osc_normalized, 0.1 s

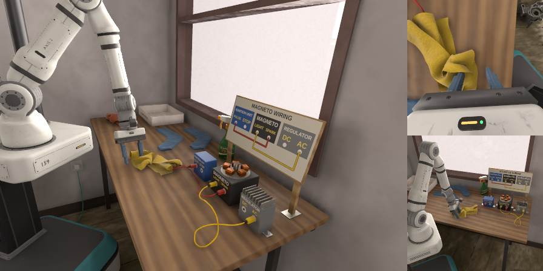R 379 161 25, 25 -21 -95, -62 -78 0, 50. Base. Camera 863 -562 449, -25 90 -35, 96 28 5

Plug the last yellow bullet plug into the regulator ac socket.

[0.001, 0.006, -0.020, 0.000, 0.000, 0.000, 0.08, 0.000, 0.000, 0.000]
